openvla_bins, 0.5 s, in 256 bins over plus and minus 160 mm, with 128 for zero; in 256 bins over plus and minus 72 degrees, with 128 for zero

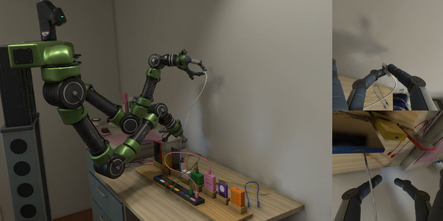R 63 147 1820, 20 51 83, -81 -39 44, 67, tips 0 -21 146, 12 104 128, -12 21 147. L 185 -203 1796, 91 33 23, 37 -45 -81, 47, tips 0 8 145, 12 -103 128, -12 -8 145. Base. Camera 748, -5 -97 -23

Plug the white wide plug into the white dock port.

128 128 128 128 128 128 134 128 128 128 128 128 128 128 128 128 128 150 130 132 130 127 64 128 128 128 128 128 128 128 128 128 128 128 128
